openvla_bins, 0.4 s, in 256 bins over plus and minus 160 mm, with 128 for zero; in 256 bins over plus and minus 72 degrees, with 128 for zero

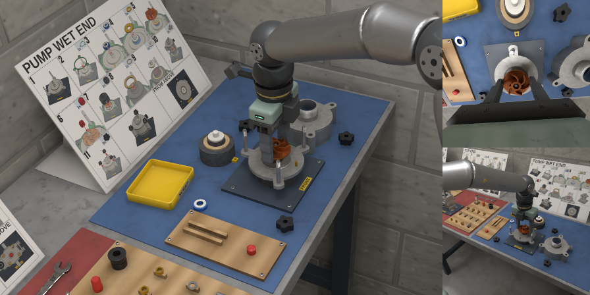R 103 -2 1224, 8 78 62, 50 -57 65, 57. Camera 1714, -8 -78 -62

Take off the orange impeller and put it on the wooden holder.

118 117 104 128 128 128 108
